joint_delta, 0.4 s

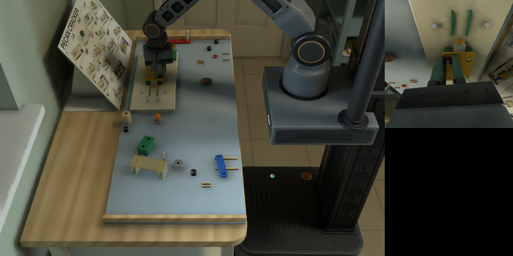R joints 12 41 95 0 44 -113, 540 -104 72, 0 0 -100, 98 18 0, 17. Torso joints 518. Base. Camera 375 1151 1025, 3 -71 -70, -100 -2 -2

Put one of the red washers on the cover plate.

R500501501500499500515 B500500500
